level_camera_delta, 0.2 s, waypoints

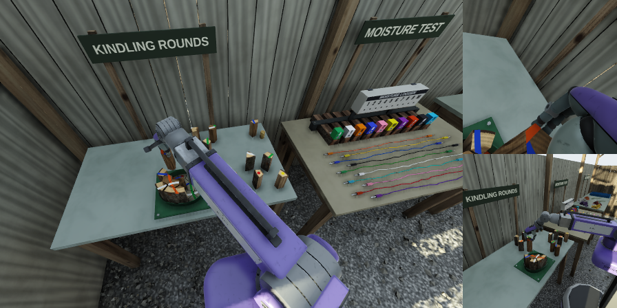R -287 613 529, 0 100 0, -63 0 77, 34, tips 15 20 122, 23 70 123, 6 69 122, -8 28 64, -17 31 57. Base. Head -12 50. Camera 874, 0 77 64, 100 0 0

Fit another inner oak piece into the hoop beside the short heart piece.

R498539500500500500485t504536485i498479495m499482493r501501500l501500501 B500500500
